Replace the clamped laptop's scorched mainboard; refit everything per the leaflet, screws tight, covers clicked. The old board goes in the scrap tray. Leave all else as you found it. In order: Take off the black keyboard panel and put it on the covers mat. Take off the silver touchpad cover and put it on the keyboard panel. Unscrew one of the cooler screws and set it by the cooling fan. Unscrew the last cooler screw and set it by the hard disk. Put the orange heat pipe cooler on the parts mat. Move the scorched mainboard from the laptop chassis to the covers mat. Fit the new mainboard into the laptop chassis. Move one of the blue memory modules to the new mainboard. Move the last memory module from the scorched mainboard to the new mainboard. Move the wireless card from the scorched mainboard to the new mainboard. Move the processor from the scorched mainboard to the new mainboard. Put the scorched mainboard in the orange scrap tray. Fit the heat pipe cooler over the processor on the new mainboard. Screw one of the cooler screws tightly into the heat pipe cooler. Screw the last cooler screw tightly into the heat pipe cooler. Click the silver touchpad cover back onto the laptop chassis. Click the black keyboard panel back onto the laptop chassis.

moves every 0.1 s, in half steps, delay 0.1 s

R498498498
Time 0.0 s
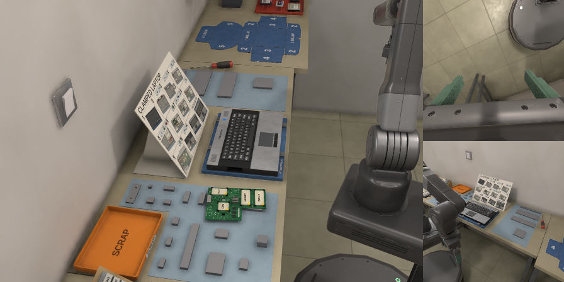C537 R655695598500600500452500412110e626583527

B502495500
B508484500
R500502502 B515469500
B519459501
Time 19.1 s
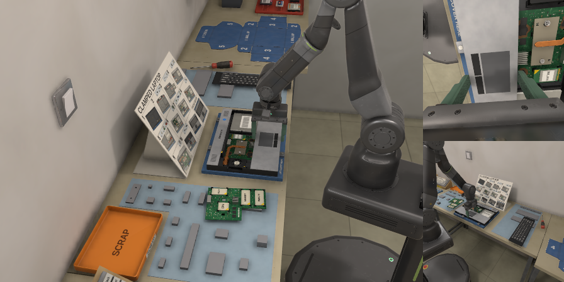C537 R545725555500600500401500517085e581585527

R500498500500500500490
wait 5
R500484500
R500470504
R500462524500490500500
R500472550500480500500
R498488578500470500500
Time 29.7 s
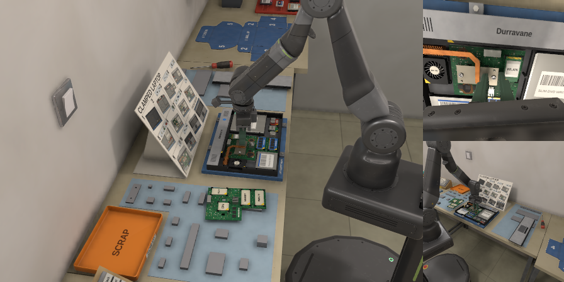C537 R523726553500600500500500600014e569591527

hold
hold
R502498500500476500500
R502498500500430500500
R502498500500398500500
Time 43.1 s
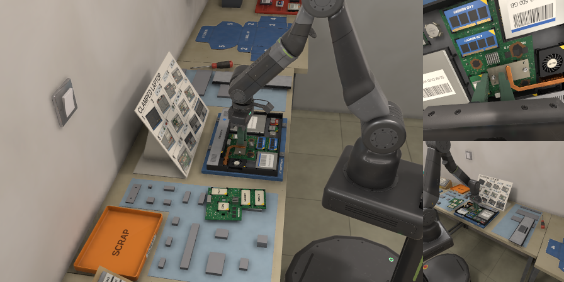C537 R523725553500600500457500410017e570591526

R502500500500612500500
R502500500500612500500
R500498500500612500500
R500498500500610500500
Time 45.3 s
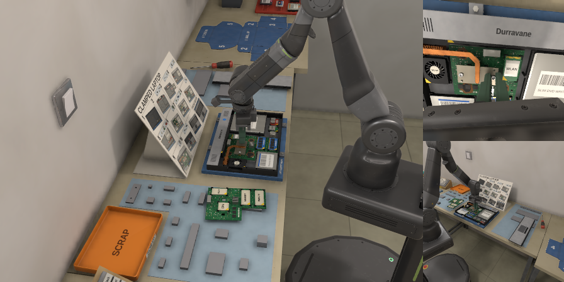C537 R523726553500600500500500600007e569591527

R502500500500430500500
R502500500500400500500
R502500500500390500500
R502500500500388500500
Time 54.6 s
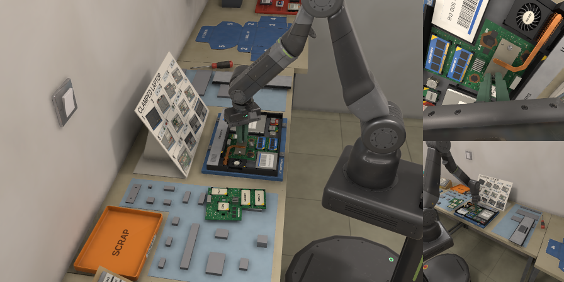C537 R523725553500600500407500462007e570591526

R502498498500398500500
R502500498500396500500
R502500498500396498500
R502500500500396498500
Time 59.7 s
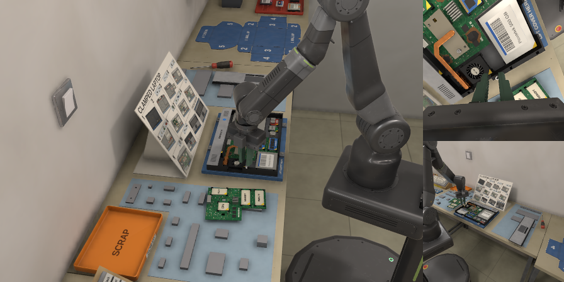C537 R524721520500600500573500431017e577587510

R498500518500606500500
R498500518500606500500
R498500518500606500500
R498498518500606500500
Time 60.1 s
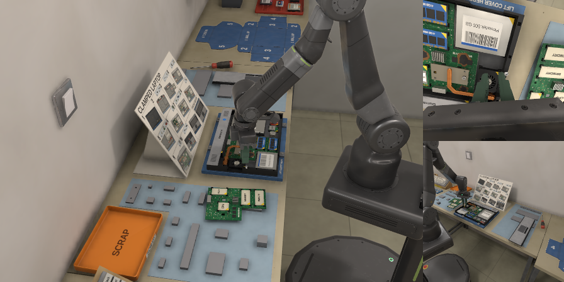C537 R524721524500600500502500400017e576587512

R498498518500606500500
R498498518500606500500
R498500518500608500500
R498500518500608500500
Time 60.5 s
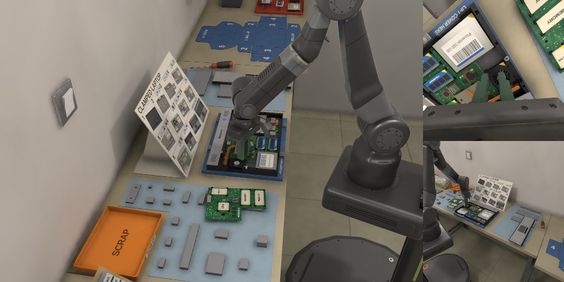C537 R523721528500600500430500429017e575587513

R498498518500606500500
R498498518500606500500
R498500518502606500500
R498500518502606500500
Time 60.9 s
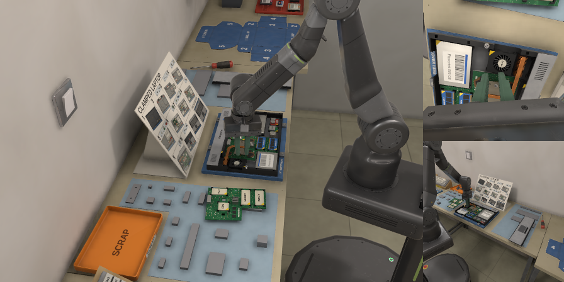C537 R522721532500600500400500501017e574588515

R500498518500606500500
R500498518500606502500
R498500516500604502500
R498502514500596500500
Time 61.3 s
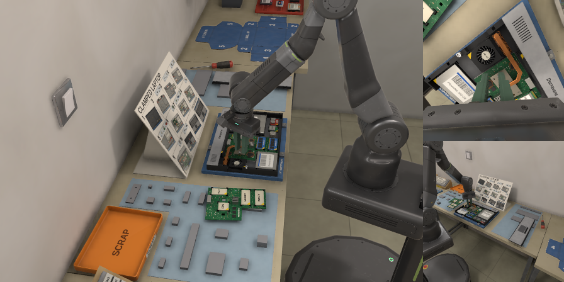C537 R521721536500600500430500572017e573588517

R498502512500578500500
R500504510500558500500
R500506508500540500500
R500510504500528500500
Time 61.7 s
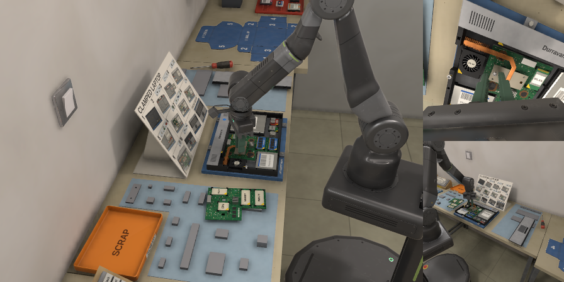C537 R521722538500600500476500597017e572589519

R502506502502516500500
hold
hold
hold
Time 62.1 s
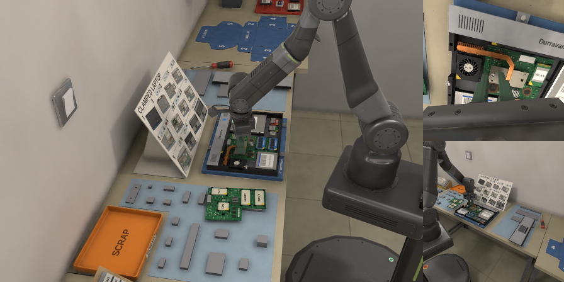C537 R521723539500600500486500599017e571590519

R502504500
R502508500
R500510500498498500500
R500510500
hold
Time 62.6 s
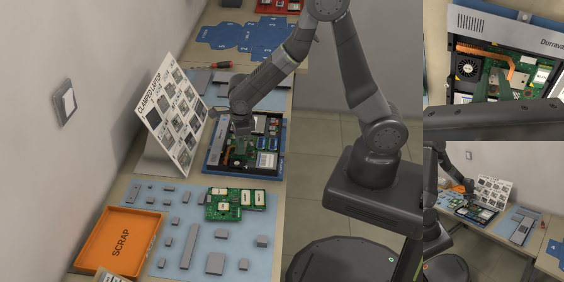C537 R521725539500600500486500599017e569590519

hold
R504498500500500500483
hold
hold
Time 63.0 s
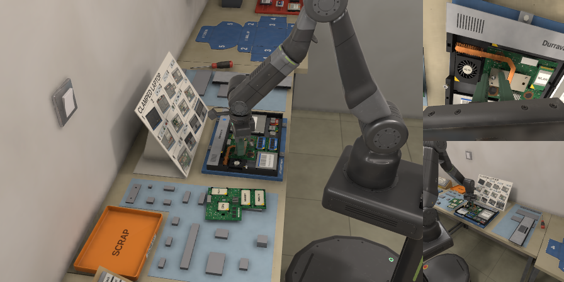C537 R521726539500600500485500599017e569591519

hold
hold
hold
R500498500500492502500
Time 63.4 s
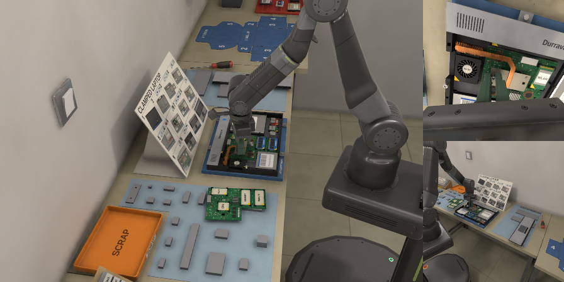C537 R521726539500600500485500599007e569591519

R500498500500454502500
R500498500500412500500
R502498500500392500500
R502498500500388500500
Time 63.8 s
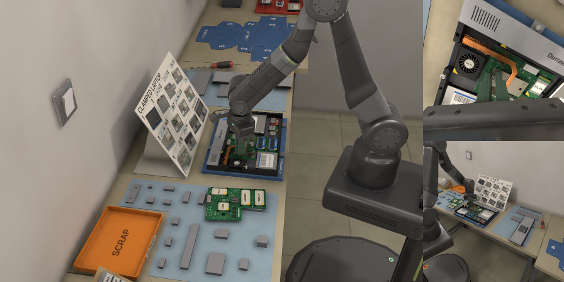C537 R521726539500600500454500589007e569591519

R502498500500388500500
R502498500500386502500
R502498500500386502500
R502498500500388502500
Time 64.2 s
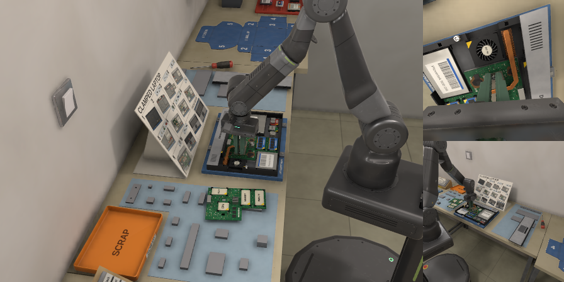C537 R521726539501600500403501525007e569591519

R502498500498388502500
R502498500498388502500
R502498500500388502500
R502498500500386502500
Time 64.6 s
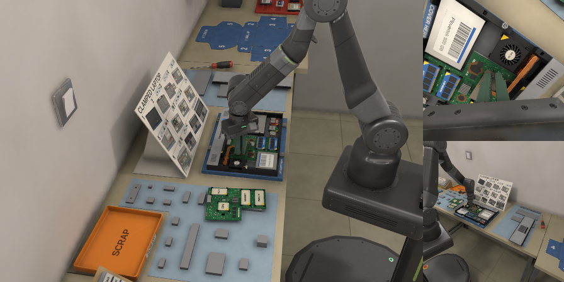C537 R521726539501600500416501445007e569591519

R502498500500388500500
R502498500500388500500
R502498500500388500500
R502498500500388500500
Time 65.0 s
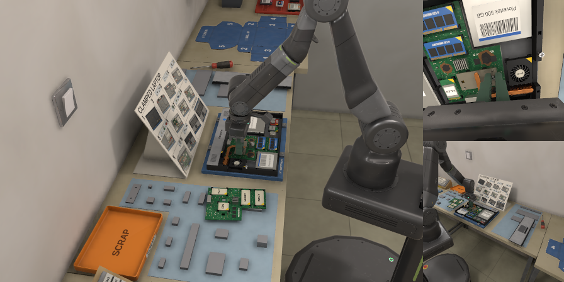C537 R521726539500600500485500401007e569591519

R502498500500388500500
R502498500500388500500
R502498500500388500500
R502498500500388500500
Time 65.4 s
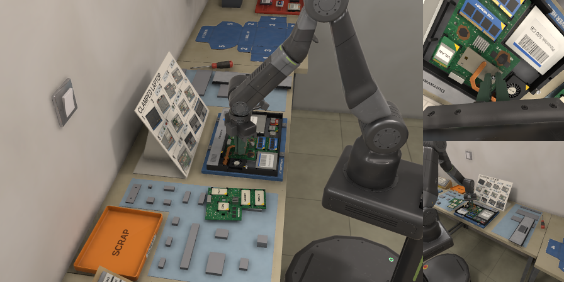C537 R521726539500600500571500429007e569591519

R502498500500388500500
R502498500500388502500
R502498500500388502500
R502498500500388500500
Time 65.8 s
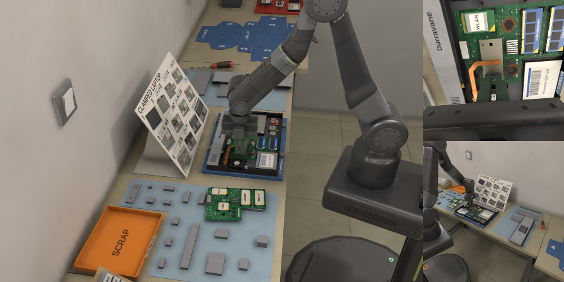C537 R521726539500600500600500495007e569591519

R502498500500388500500
R502498500498388502500
R502498500498388502500
R502498500500396500500
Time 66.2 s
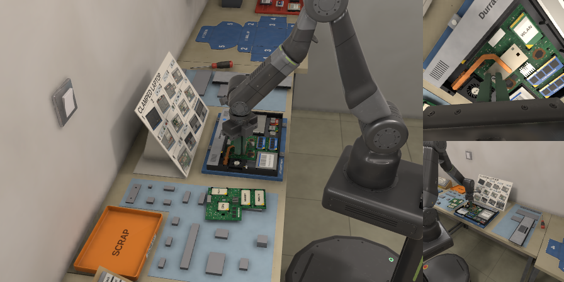C537 R521726539500600500571500571007e569591519

R502498500500434500500
R502498500500476500500
hold
hold
